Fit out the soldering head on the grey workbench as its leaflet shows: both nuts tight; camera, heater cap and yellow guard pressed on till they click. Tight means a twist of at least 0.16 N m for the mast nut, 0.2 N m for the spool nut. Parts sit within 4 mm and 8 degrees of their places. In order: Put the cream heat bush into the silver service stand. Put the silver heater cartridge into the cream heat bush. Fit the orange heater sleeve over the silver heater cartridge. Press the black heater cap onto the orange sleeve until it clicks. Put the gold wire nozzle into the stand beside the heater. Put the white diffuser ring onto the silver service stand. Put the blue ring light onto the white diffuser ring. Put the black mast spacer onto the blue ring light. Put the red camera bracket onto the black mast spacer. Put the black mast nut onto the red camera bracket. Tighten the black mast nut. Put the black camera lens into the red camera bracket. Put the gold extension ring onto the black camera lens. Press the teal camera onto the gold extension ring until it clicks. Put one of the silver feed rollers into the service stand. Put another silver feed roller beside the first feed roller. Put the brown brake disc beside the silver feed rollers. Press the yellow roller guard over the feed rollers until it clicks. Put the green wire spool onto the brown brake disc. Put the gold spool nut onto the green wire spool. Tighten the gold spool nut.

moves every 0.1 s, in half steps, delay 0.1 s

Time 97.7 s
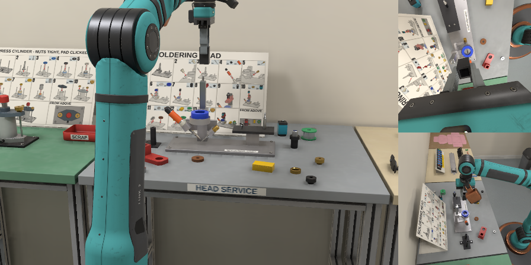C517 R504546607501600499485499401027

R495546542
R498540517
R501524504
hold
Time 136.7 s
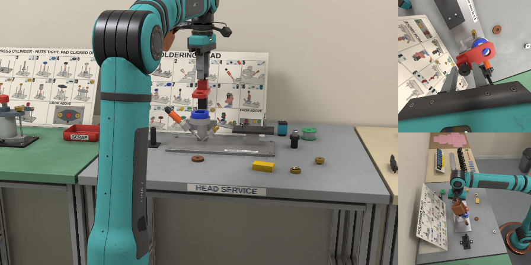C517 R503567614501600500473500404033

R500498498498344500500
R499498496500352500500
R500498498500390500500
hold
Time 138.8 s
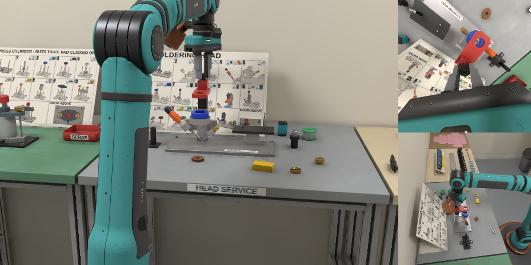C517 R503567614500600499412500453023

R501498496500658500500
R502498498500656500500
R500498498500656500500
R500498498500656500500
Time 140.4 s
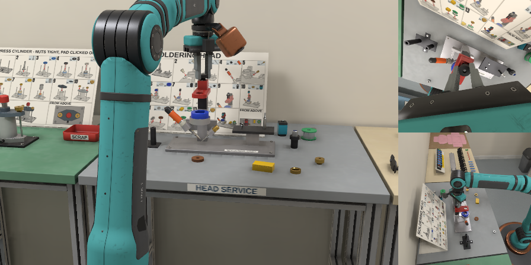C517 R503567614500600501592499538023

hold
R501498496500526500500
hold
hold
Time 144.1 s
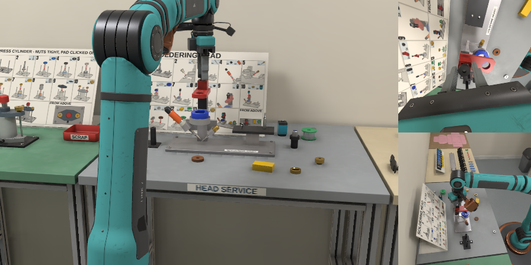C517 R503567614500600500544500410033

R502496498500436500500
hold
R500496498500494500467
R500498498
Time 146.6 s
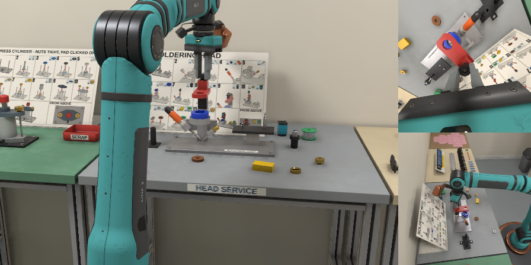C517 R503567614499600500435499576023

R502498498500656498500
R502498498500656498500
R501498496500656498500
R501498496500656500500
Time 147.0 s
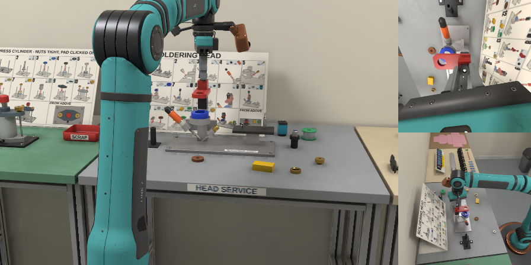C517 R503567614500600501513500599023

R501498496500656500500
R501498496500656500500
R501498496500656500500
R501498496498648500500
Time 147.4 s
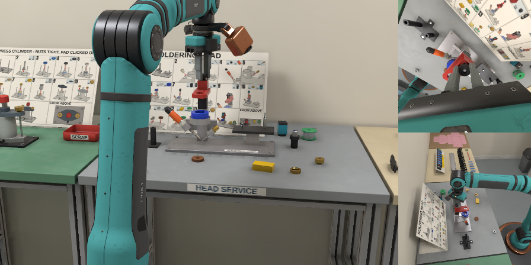C517 R503567614500600501576500565023

R501498496498610500500
R501498496498564500500
hold
R501498496500508500500
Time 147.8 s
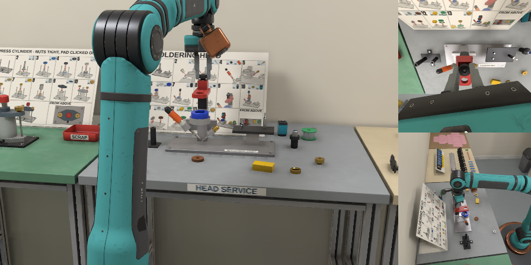C517 R503567614500600500600500504023

hold
hold
R501498496500500500510
hold
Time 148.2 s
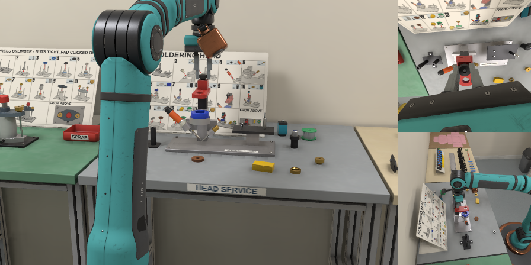C517 R503567614500600501600500500023

hold
hold
R500498498500492500500
R500498498500456500500
R500498498500412500500
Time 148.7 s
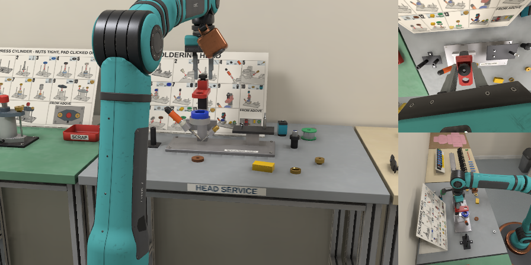C517 R504567614500600500600500502033

R500498498500376500500
R500498498500360500500
R500498498500354500500
R500496498500352500500
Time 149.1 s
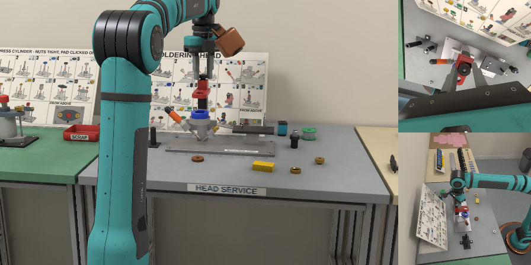C517 R504567614500600500580500559033

R500496498500352500500
R499496496502352500500
R499498496502352500500
R501498496502352500500
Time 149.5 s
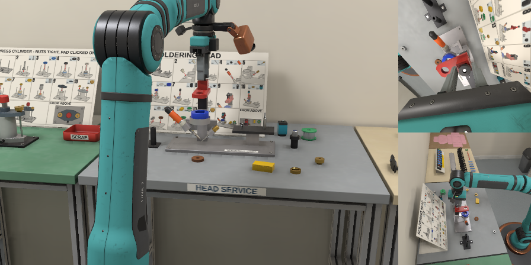C517 R503567614499600500524501597033

R502498498502352500500
R502498498502354500500
R500498498502354500500
R499498496500354500500
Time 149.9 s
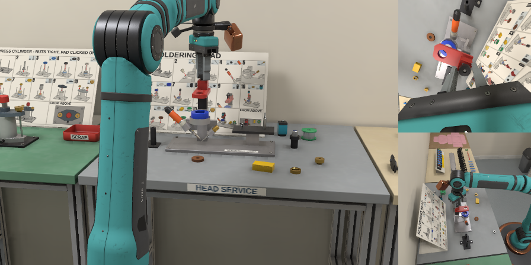C517 R504567614500600500439500580033

R500496498500352500500
R502498498500352500500
R502498498500352502500
R501498496500352502500
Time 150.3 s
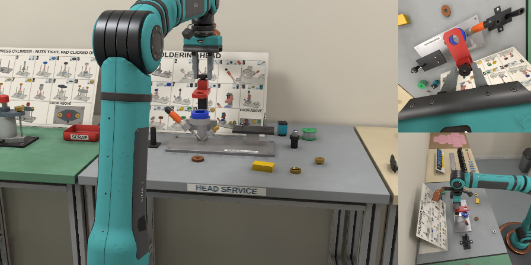C517 R503567614500600500403500523033

R499496496500352502500
R500496498500352500500
R500496498500354500500
R502498498500354500500
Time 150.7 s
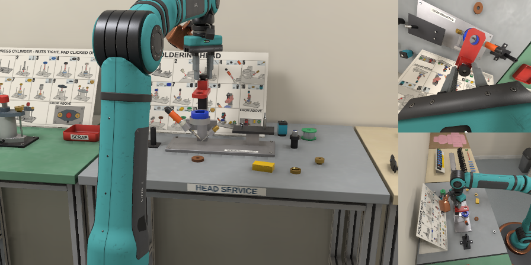C517 R503567614500600500416500446033

R502498498500354500500
R502498498498360500500
R500498498498396500500
R500498498498438500500
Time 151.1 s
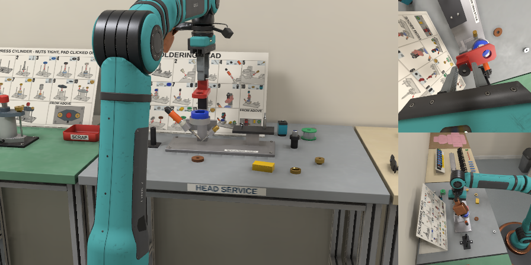C517 R504567614500600500486500401033

hold
R500498498500494500467
hold
hold
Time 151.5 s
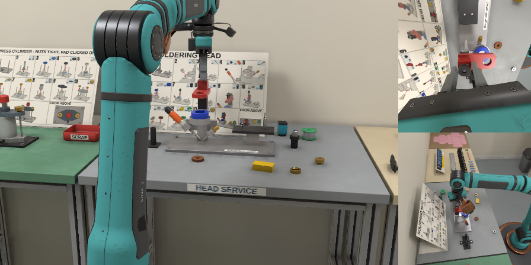C517 R503567614500600500505499400023

hold
R501496496500508500500
R501498496500544500500
R501498496500586500500
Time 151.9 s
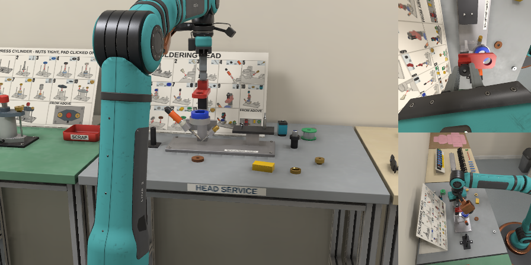C517 R503567614500600500503500400023

R501498496500622500500
R499498496500638500500
R499498496500644500500
R499498496500646500500
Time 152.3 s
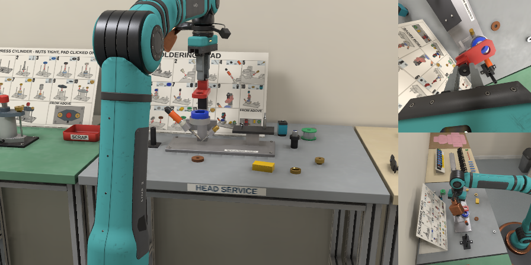C517 R503567614500600499445499416023

R499498496500646500500
R501498496500648500500
R501498496500648500500
R501498496500648500500
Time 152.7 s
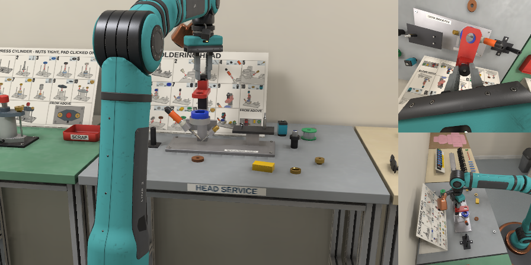C517 R503567614499600500401499488023

R501498496500648500500
R499498496500648500500
R499498496500648500500
R499498496500646500500
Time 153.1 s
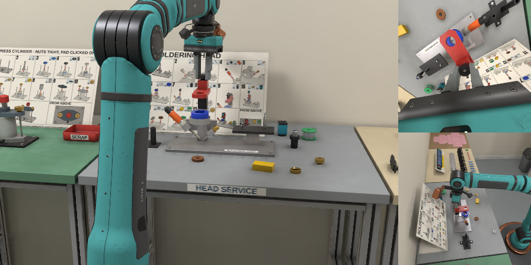C517 R503567614499600500416499554023

R499498496500646500500
R501498496500642500500
R501498496500618500500
R501498496500588500500
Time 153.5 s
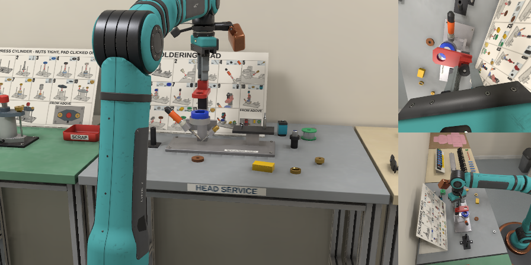C517 R503567614500600501485499599023

R501498496500564500500
R499498496500552500500
R499498496500550500500
R501498496500548500500
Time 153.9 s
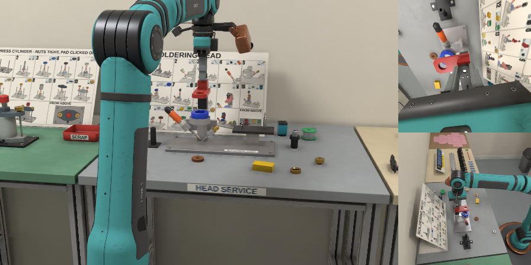C517 R503567614500600501516499599023

R501498496498548500500
R501498496498546500500
R501498496498536500500
R501496496500522500500
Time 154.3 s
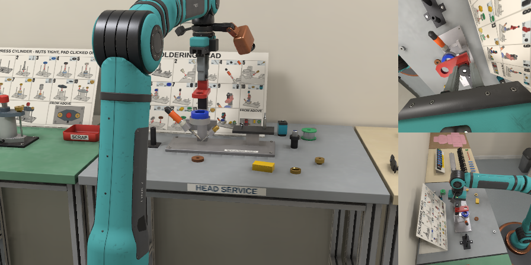C517 R504568614500600500536500593024

hold
hold
hold
R500496498500504500510
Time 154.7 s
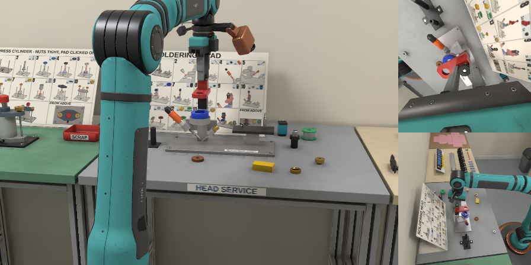C517 R504568614500600500541500591024

R500496498500502500508
hold
hold
hold
hold
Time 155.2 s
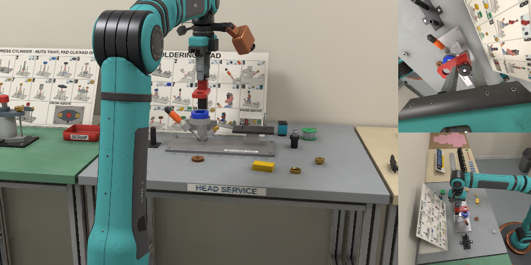C517 R503567614500600500542500591032

R501486496
R501470496
R509446496
R521428493
R551426489
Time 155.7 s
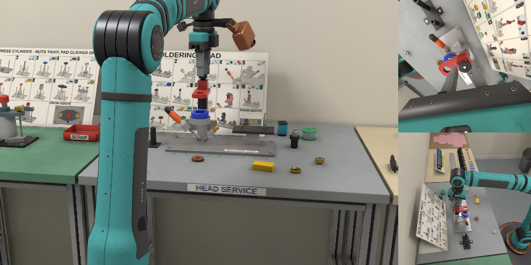C517 R504563614500600500542500591032

R582438483500498500500
R614466478
R635494473500496500500
R643524472500496500500
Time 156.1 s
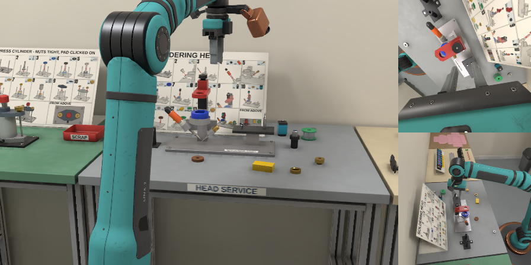C517 R519554612500600500541500591032

R643544472500494500500
R639562473
R633572472500494498500
R629582473
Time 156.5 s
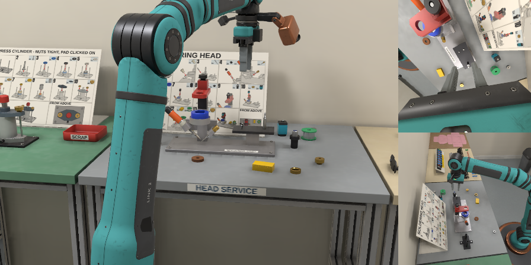C517 R541563608499600500538500592032

R625588474500496498500
R620596477500496498500
R612602479
R602610479502496498500
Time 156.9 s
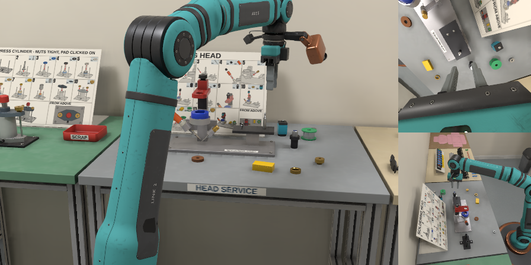C517 R560577604499600500536500593032

R592616481
R574612483
R553600488
R531578491
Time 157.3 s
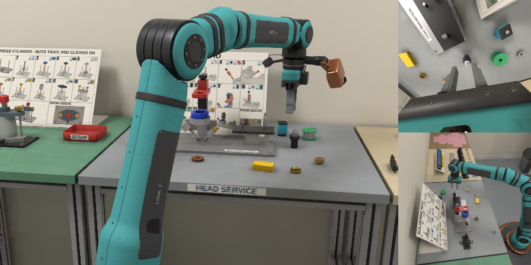C517 R573594602500600500535500594032

R516556496
R505532497
hold
hold
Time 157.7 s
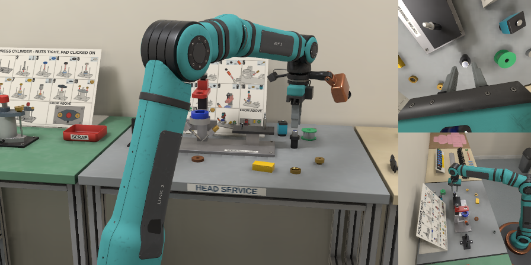C517 R575602601500600500535500594032

hold
hold
hold
R498496500
R496496501
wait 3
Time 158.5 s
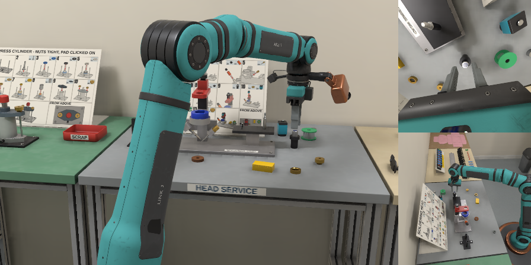C517 R574602601500600500535499594032

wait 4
R498506502
R500514502498498500500
R500526502
R500534502
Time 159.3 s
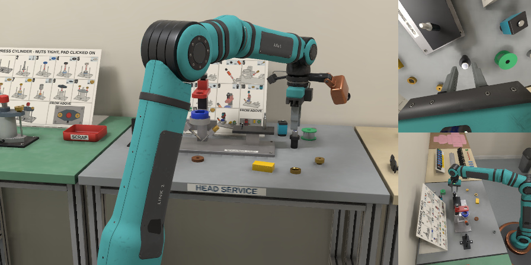C517 R575603602500600500535500594032

R498532500500500500500
R498524498
hold
hold
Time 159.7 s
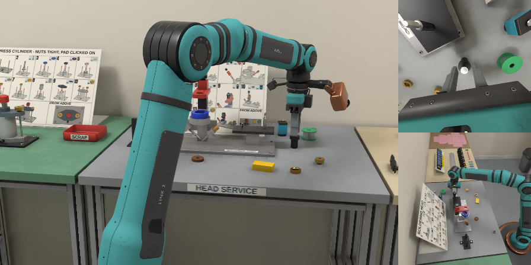C517 R575608602500600500535500594032

hold
R498498500500500500467
hold
hold
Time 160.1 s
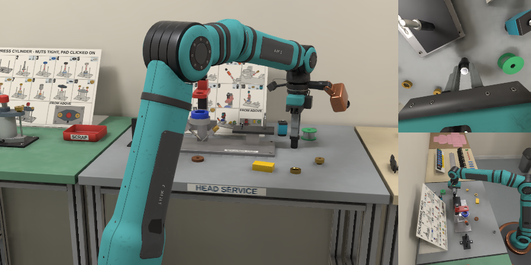C517 R575609602500600500535500594017

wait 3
R500486498
R498472498
R491442498
R479416497
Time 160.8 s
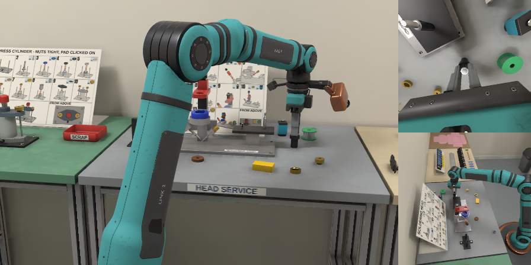C517 R575608602500600500535500594016

R460394497500498500500
R442380497
R425378496
R413380495500498500500
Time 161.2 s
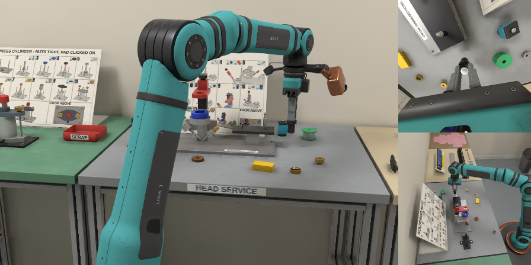C517 R570594602500600500534500594016

R404386493500496500500
R396392493500494500500
R392398494
R388402495500494500500
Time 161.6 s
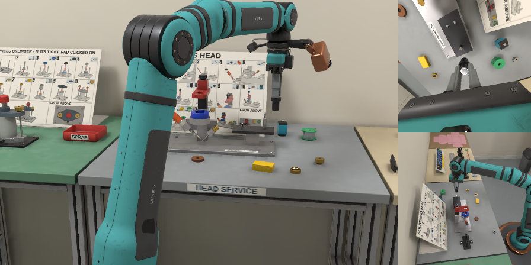C517 R557576601500600500532500595016

R384408493500494502500
R381412492500494502500
R377418493500494502500
R373424492500492500500
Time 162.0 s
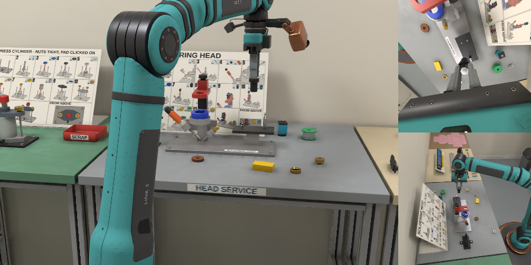C517 R539562601500600500530500596016

R367440491
R363456492500492502500
R367482491500494502500
R377510493500494502500
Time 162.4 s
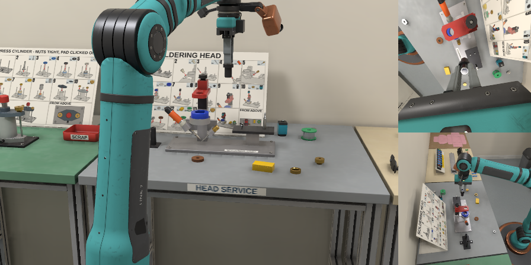C517 R517551600501600500526500597016

R404536493
R433554495
R464554496
R485544497
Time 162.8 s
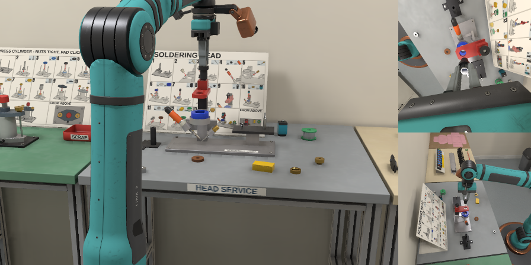C517 R503555599501600500524500597016

R495526497
hold
hold
hold
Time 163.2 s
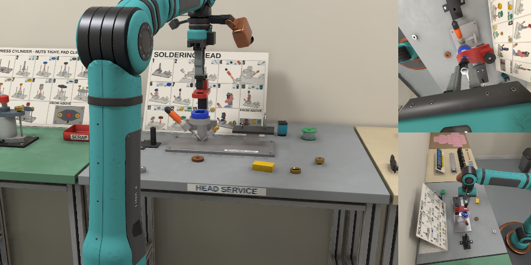C517 R501561599500600500524500597016

hold
hold
hold
hold
R502498498
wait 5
R499500496
R499504496502500502500
R501512496
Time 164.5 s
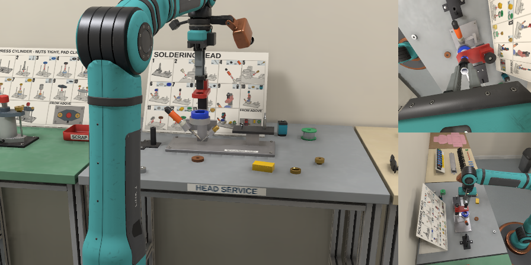C517 R501562599500600500524500597016

R502518498
R502526498
R500530498
R500536498
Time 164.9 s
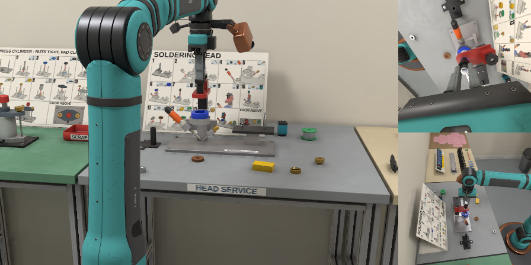C517 R501566599499600501524499597016

R500538498
R500534498
R500524498
hold
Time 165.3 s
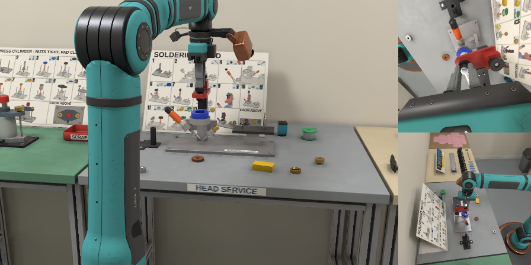C517 R501571599499600501524499597016

R499504496
hold
hold
R500498498500500502510
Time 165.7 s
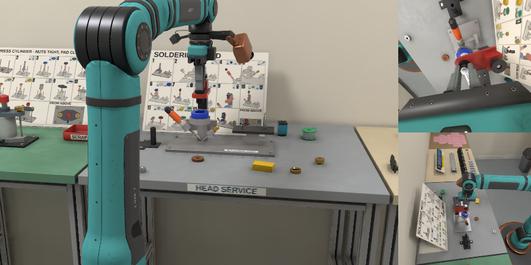C517 R501572599500600501524499597016

R500498498500500502508
hold
hold
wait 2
R500486498
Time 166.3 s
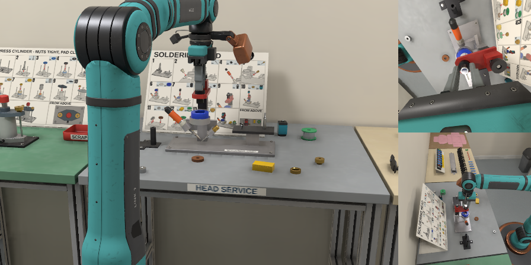C517 R501572599499600501524499597024

R501472496
R505450493
R511436487
R533430472500498498500
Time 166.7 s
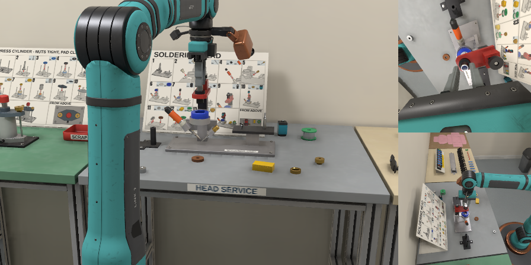C517 R501568598499600501524499597024

R555438455
R582460434
R599486420500498500509
R608514416
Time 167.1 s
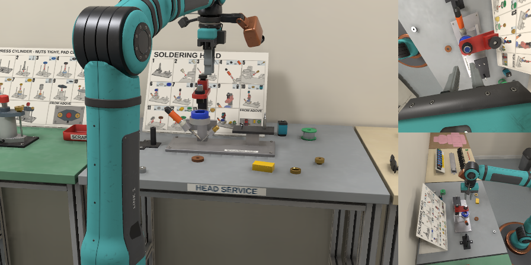C517 R510559592499600501523499597024

R610536414500498500507
R606552415500498498500
R604562415498498498503
R602566417
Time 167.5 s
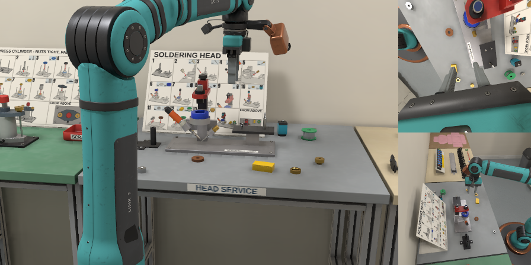C517 R526565579499600501522499598042

R602568417498498498500
R602570417500496498500
R602572417
R601576420
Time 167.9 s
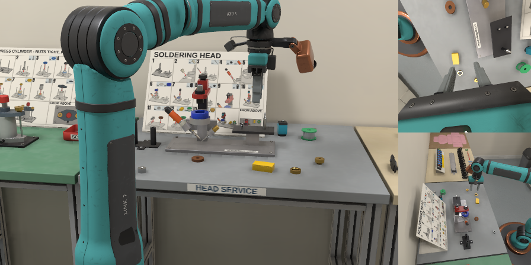C517 R544577565499600501520500598042

R597580423499498496500
R590588428
R583592434497498497500
R568592446498498498500
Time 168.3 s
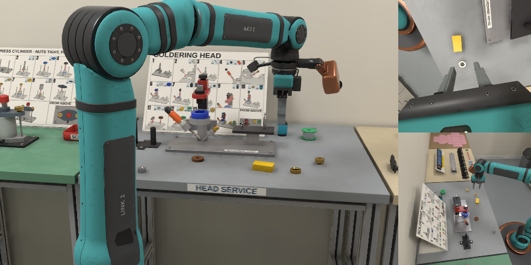C517 R559590554499600500519500598042

R550586458
R529568473
R515548484
R505528493
